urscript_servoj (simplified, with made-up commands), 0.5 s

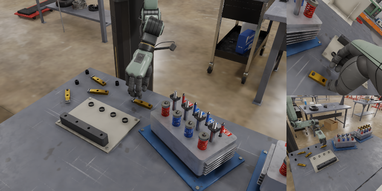R joints 30 -3 114 -20 -77 30, 460 -276 74, 2 -3 -100, 48 -88 3, 32, tips 19 30 149, 31 82 150, 8 82 150, -13 49 80. Torso joints 758. Base. Camera 1204 -688 703, -69 39 -61, 50 87 -1
servoj([0.5169, -0.0591, 1.9917, -0.3440, -1.3460, 0.5281])
rq_move(183)
set_thumb([0.019, 0.030, 0.149])
set_index([0.031, 0.082, 0.150])
set_middle([0.008, 0.082, 0.150])
set_ring([-0.013, 0.049, 0.080])
set_torso([0.758])
set_base([0.000, 0.000, 0.0000])

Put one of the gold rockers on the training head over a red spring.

servoj([0.5148, -0.0699, 1.9556, -0.3499, -1.3026, 0.5466])
set_thumb([0.019, 0.031, 0.149])
set_middle([0.008, 0.081, 0.150])
set_ring([-0.013, 0.048, 0.081])
set_base([0.000, 0.000, -0.0002])
